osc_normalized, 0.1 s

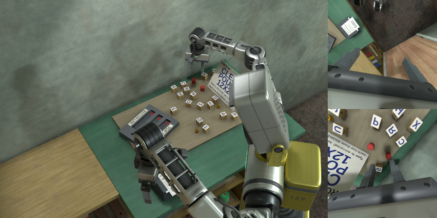R 386 -633 114, -2 -3 -100, 100 1 -2, 37. L 372 233 448, 0 0 -100, 0 100 0, 110. Base. Camera 160 836 1453, 18 -65 -74, -97 -23 -4

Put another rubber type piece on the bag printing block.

[-0.102, -0.131, -0.008, 0.016, 0.002, 0.049, 0.33, 0.000, 0.000, 0.000, 0.000, 0.000, 0.000, -1.00, 0.000, 0.000, 0.000]
